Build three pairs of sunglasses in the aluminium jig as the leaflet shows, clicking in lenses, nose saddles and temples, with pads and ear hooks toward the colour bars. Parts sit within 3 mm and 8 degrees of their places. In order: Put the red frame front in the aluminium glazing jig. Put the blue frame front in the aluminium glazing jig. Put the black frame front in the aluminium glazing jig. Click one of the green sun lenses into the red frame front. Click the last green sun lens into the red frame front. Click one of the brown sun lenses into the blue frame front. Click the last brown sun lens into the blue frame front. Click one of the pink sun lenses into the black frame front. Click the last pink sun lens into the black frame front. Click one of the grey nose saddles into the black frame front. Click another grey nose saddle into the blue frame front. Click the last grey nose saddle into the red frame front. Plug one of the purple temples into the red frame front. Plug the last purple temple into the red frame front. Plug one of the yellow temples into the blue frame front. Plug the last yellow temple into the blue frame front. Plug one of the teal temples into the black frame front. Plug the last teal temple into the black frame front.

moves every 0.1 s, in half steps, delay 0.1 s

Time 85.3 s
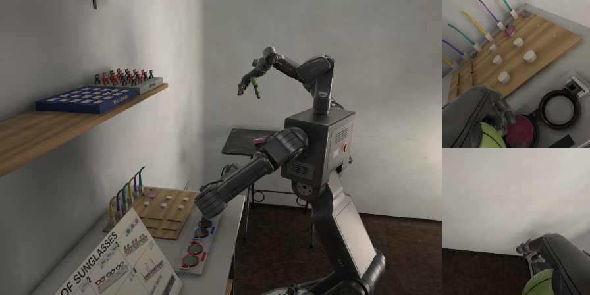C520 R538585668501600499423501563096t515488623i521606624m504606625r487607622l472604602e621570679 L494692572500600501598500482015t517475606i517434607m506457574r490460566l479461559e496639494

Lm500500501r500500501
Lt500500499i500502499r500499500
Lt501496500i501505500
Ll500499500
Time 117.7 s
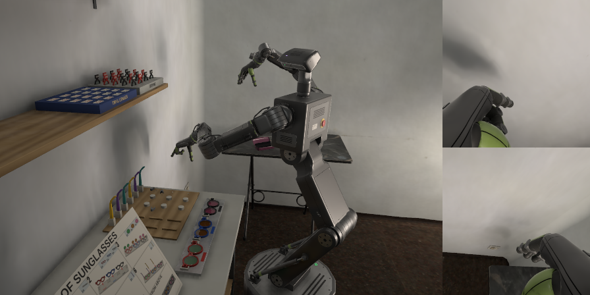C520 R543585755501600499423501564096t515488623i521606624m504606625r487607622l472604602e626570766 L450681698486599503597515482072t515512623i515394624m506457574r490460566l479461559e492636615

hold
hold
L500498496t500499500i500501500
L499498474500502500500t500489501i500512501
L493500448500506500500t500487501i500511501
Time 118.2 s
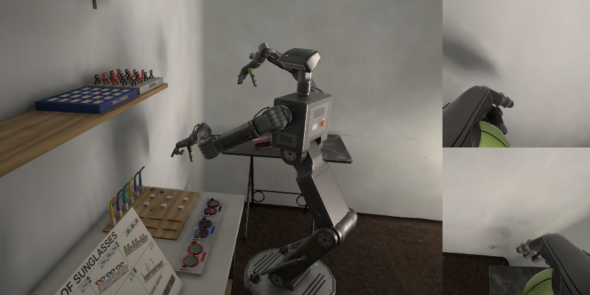C520 R543585755501600499423501564096t515488623i521606624m504606625r487607622l472604602e626570766 L450681698486599503597515482070t515511623i515396624m506457574r490460566l479461559e492636615

L487504419498520499500t500487499i500515495
L484504399498536496500t500489493i500514487
L485504393496546495500t500487485i500514483
L486504400496552495500t501489484i501511488
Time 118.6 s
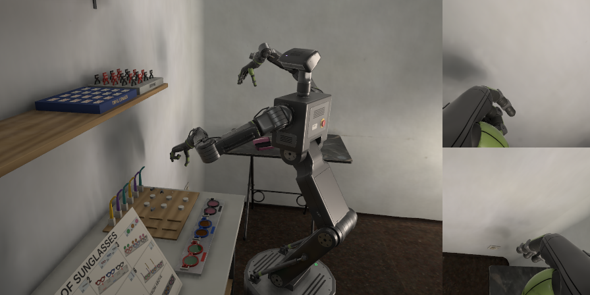C520 R542585755501600499423501564096t515488623i521606624m504606625r487607622l472604602e626570766 L447683679488599503592513463041t515493620i515417616m506457574r490460566l479461559e492633596

L485504409494554494500t501489489i501510495
L487504414494552494500t500492497i500501500
L487502421496548495500t500488497i501509497m500500498r500500498l500500498e513446441
L491500428498546496500t501497499i501504500m500499500r499500500l501500500e510452458
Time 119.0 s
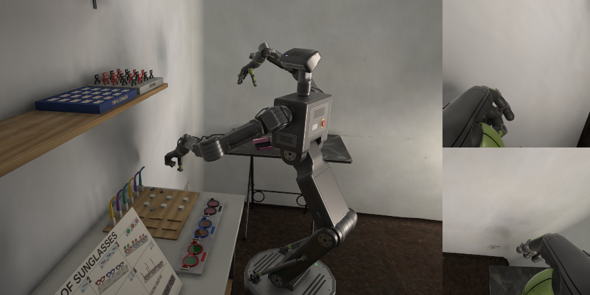C520 R542585755501600499423501564096t515488623i521606624m504606625r487607622l472604602e626570766 L444684659493600503571507430023t516480608i516426608m506457574r490460566l479461559e495622574

L491500431498544496500t501499499r500500501l500500501
L490500432498542496500m500500501r500500501
L491502431496542495500t500499500i500502500
L489502422496544495500t500491497i501511496m500500498r500500498l501500498
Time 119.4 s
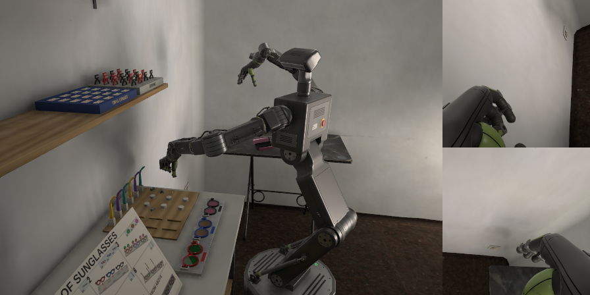C520 R542585755501600499423501564096t515488623i521606624m504606625r487607622l472604602e626570766 L441685643496600502545504411018t517477606i517431608m506456574r490460566l478461560e498614565

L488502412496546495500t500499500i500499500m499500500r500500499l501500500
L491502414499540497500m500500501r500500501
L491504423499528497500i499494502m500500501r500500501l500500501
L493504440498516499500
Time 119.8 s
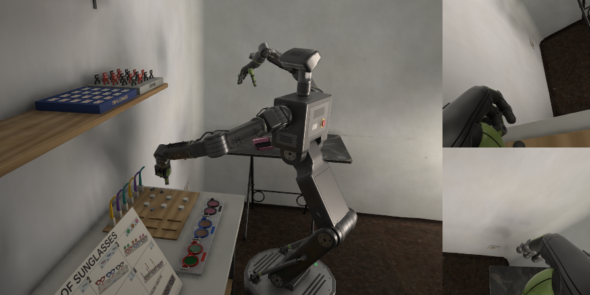C520 R542585755501600499423501564096t515488623i521606624m504606625r487607622l472604602e626570766 L438686624500600501516501401015t517474606i518432607m506456574r490460566l479461560e500614563

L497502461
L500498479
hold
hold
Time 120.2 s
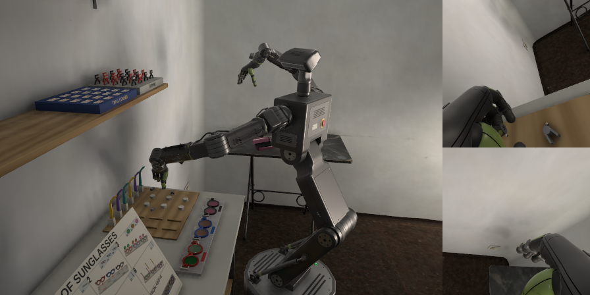C520 R542585755501600499423501564096t515488623i521606624m504606625r487607622l472604602e626570766 L437687617500600501512501401017t517475606i517431608m506456574r490460566l479461560e500614562

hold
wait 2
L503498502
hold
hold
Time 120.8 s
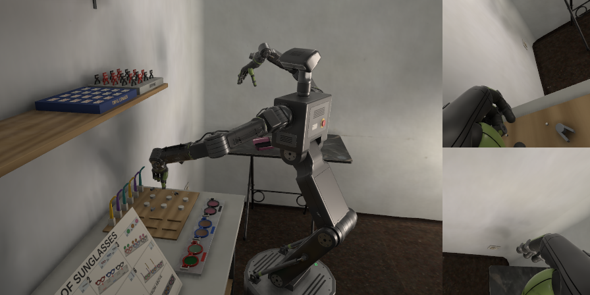C520 R542585755501600499423501564096t515488623i521606624m504606625r487607622l472604602e626570766 L437687617500600500512500401017t517475606i517431608m506456574r490460566l479461560e500614562

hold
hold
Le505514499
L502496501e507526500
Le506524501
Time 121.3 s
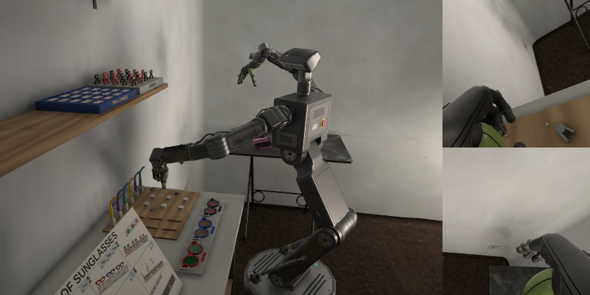C520 R542585755501600499423501564096t515488623i521606624m504606625r487607622l472604602e626570766 L437687617500600500512500401017t517475606i517431608m506456574r490460566l479461560e501615562

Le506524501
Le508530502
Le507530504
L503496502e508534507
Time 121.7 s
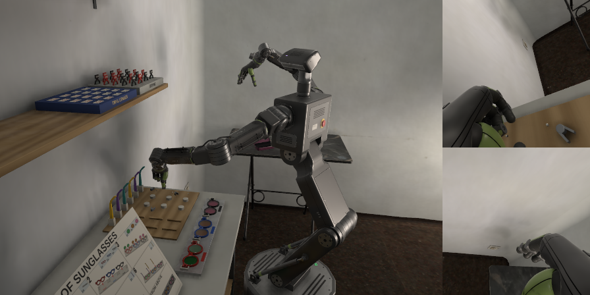C520 R542585755501600499423501564096t515488623i521606624m504606625r487607622l472604602e626570766 L437687617500600500512500401017t517475606i517431608m506456574r490460566l479461560e502621562

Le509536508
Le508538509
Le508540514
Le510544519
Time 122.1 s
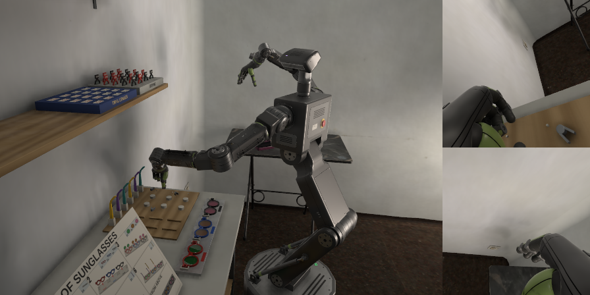C520 R542585755501600499423501564096t515488623i521606624m504606625r487607622l472604602e626570766 L437687617500600500512500401017t517475606i517431608m506456574r490460566l479461560e504628563

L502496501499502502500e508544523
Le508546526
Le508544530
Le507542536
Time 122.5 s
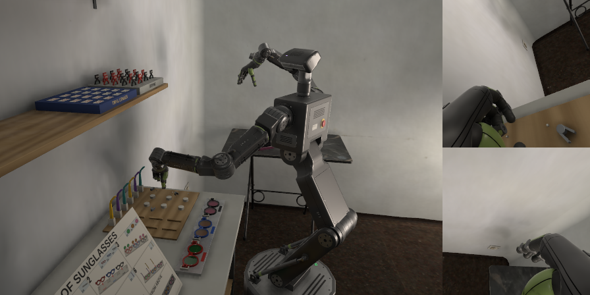C520 R542585755501600499423501564096t515488623i521606624m504606625r487607622l472604602e626570766 L437687617499600500511500401017t517475606i517431608m506456574r490460566l479461560e507638567

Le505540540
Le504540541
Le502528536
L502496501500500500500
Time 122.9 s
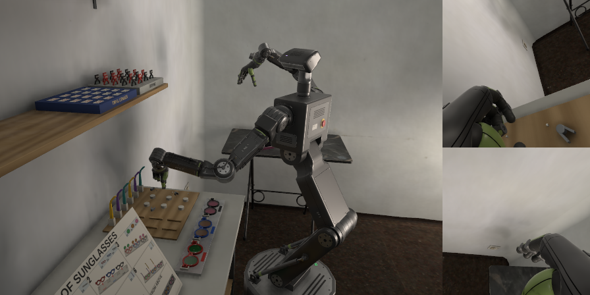C520 R542585755501600499423501564096t515488623i521606624m504606625r487607622l472604602e626570766 L437688617500600500511500401017t517475606i517431608m506456574r490460566l479461560e508647575

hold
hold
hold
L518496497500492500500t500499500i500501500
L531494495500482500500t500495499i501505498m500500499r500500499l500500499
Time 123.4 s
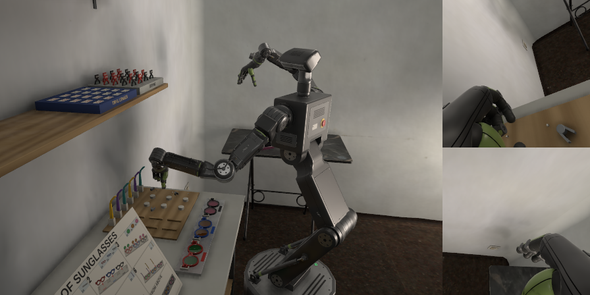C520 R542585755501600499423501564096t515488623i521606624m504606625r487607622l472604602e626570766 L437687617500600500511500401017t517475606i517431608m506456574r490460566l479461560e508648577

L539496492500470500500t500497500i500503500m500501500r500500499l501500500
L541498493500460500500t501494498i501506498m500500499r500500499l500500499
L539498492500460500500t500500501i500499501m500500501r500500501l500500501
L533498494500466500500t500497499i500504499m500500499r500500499l500500499
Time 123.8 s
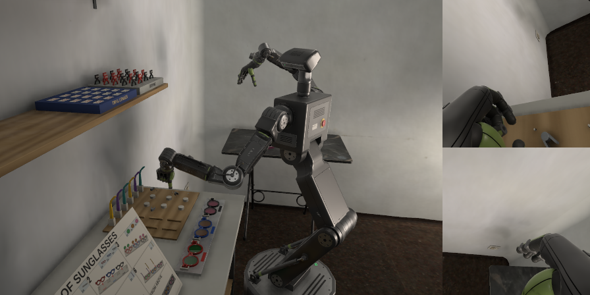C520 R542585755501600499423501564096t515488623i521606624m504606625r487607622l472604602e626570766 L444687615500600500533500406010t517471606i518435607m506457574r490460566l479461559e519654571

L526500494500476500500t500502501i500498501m500500501r500500501l500500501
L522502494500488500500i500498501
L515500497501496498500
hold
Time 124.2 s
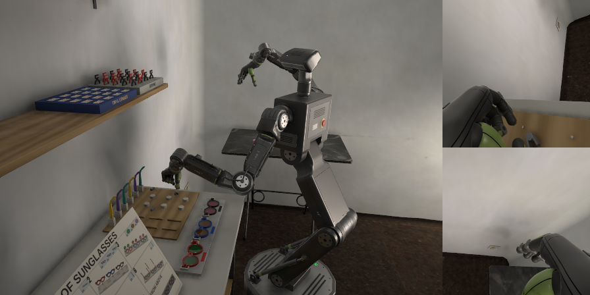C520 R542585755501600499423501564096t515488623i521606624m504606625r487607622l472604602e626570766 L450687614500600500550500413010t517471606i518435607m506457574r490460566l478461560e528659568

L502498501500500500500
hold
L503500499
L503516499
L503536499
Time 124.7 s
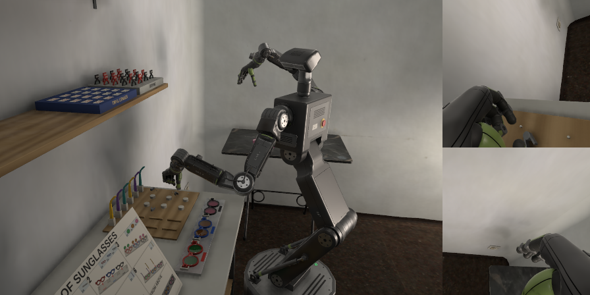C520 R542585755501600499423501564096t515488623i521606624m504606625r487607622l472604602e626570766 L451688614500600501551500414012t518472606i518434608m506457574r490460566l478461560e528659568

L503542499501502503500
L503538499
L503520499
hold
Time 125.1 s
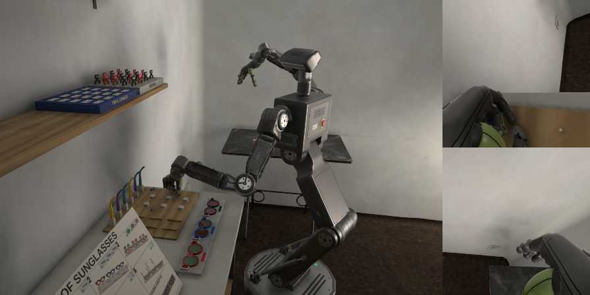C520 R542585755501600499423501564096t515488623i521606624m504606625r487607622l472604602e626570766 L451697613499600501550501413012t518472606i518434608m506457574r490460566l478461560e530661569

hold
Lt500497500i500504500
Lt500498499i500502499m500500499r500500499l501500499
Li500502499m500500497r500500497l501500498
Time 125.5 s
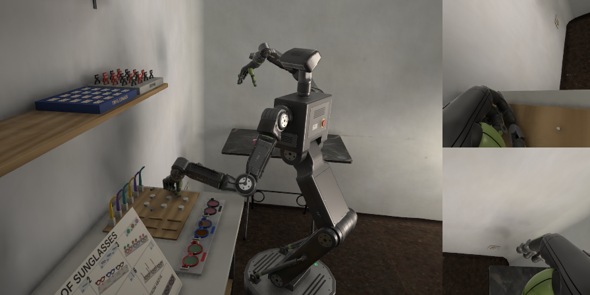C520 R542585755501600499423501564096t515488623i521606624m504606625r487607622l472604602e626570766 L451697613499600501550501413010t518470606i518435608m506457574r490460566l478461560e531661570

L502498501t500499499i500501499l501500497
L502498501t500499500m500500497r500500497
Lm500500498r500499498l500499498
Lt500499500r500499498
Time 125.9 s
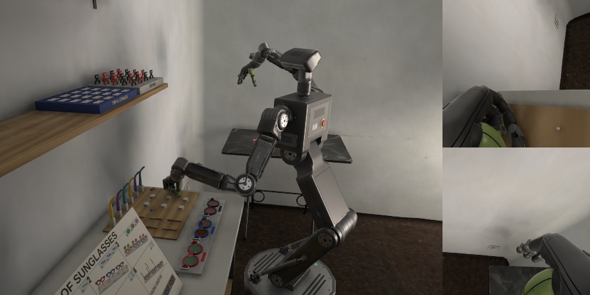C520 R542585755501600499423501564096t515488623i521606624m504606625r487607622l472604602e626570766 L451698613499600501550501413008t517470606i518436607m506457571r490460563l479461557e531661570

Li500501500m500500499
hold
L503494499t500499500
L503480499i500502500
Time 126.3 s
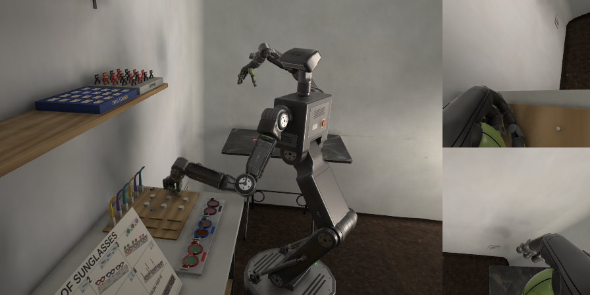C520 R542585755501600499423501564096t515488623i521606624m504606625r487607622l472604602e626570766 L451697613499600501550501413008t517469606i518436607m506457570r490459562l479460556e531661570

L505464499500498500500e495498497
L517456491500492500500t500498500e508500491
L531456478500484500500e528502484
L550464464501472498500e556510479
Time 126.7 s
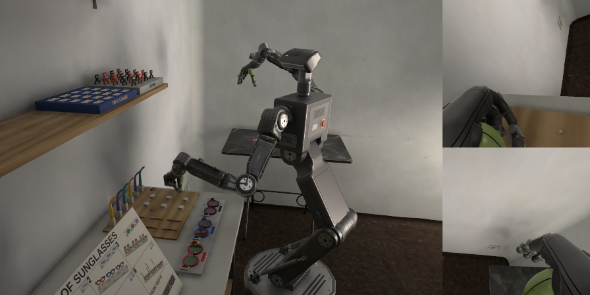C520 R542585755501600499423501564096t515488623i521606624m504606625r487607622l472604602e626570766 L453690612499600501554501416008t517469606i518437608m506457569r490459562l479460556e531661568

L565474452501458498500e579520483
L569484447501452498500
L568492449501452498500
L568496449501452498500
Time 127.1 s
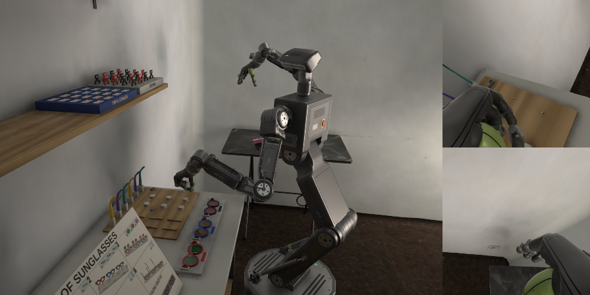C520 R543585755501600499423501564096t515488623i521606624m504606625r487607622l472604602e626570766 L466685601500600502577501437007t517469606i518437608m506457569r490459562l479460556e548665565

L569498447498452499500
L571504444498454499500
L571510444501456498500
L566514450501466498500e591488506
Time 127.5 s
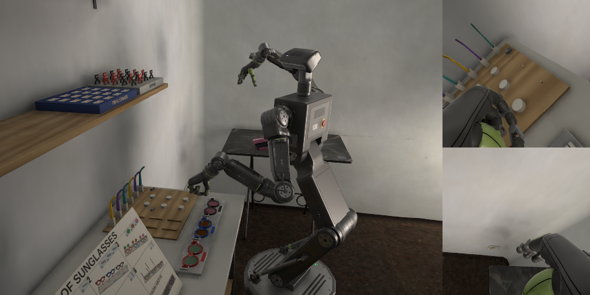C520 R542585755501600499423501564096t515488623i521606624m504606625r487607622l472604602e626570766 L482686589500600502595501469007t517469606i518437608m506457569r490459562l479460556e569668567

L553516459498480499500e578468480
L538514469498490499500e556466474
L524510482e534474480
L509504492
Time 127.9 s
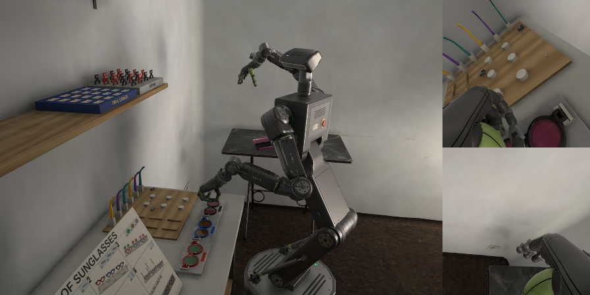C520 R543585755500600499423501564096t515488623i521606624m504606625r487607622l472604602e626570766 L493689581500600501599500483007t517469606i518437608m506457569r490459562l479460556e586663566

hold
hold
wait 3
L500500500
hold
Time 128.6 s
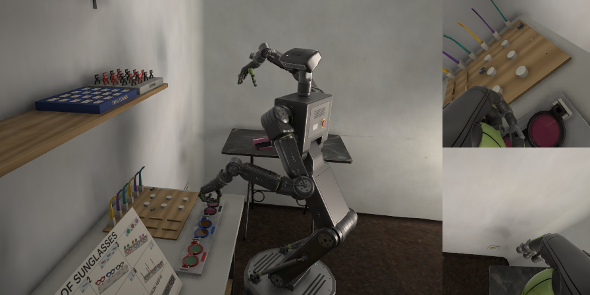C520 R543585755501600499423501564096t515488623i521606624m504606625r487607622l472604602e626570766 L493690580500600501598500483007t517469606i518437608m506457569r490459562l479460556e588661565

hold
hold
L501510498
L503520495500502500500
L504520498e509494496
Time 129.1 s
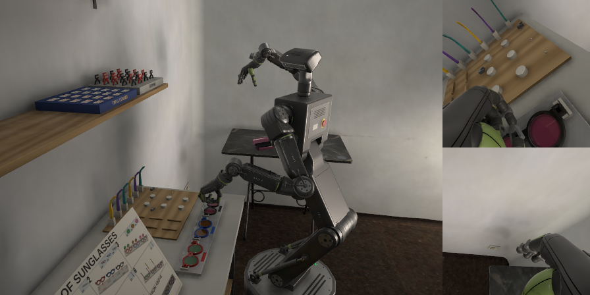C520 R543585755501600499423501564096t515488623i521606624m504606625r487607622l472604602e626570766 L493691580500600501598500482007t517469606i518437608m506457569r490459562l479460556e588661565

L503516499e506490490
hold
hold
hold
